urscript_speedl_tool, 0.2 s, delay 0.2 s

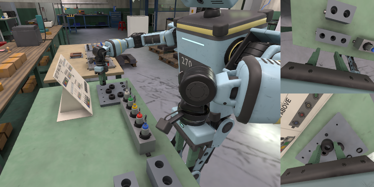R -263 484 1057, 0 100 0, 23 0 97, 40. L 122 355 309, 0 100 0, -31 0 95, 46. Base. Camera 1413, 0 48 88, 100 -1 0

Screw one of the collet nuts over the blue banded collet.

speedl(in_tool([-0.129, -0.187, -0.095, 0.02, -0.02, -0.58]), a=5) # right
rq_move(184) # right
speedl(in_tool([0.000, 0.000, 0.000, 0.00, 0.00, 0.00]), a=5) # left
rq_move(148) # left
set_base([0.000, 0.000, 0.00])
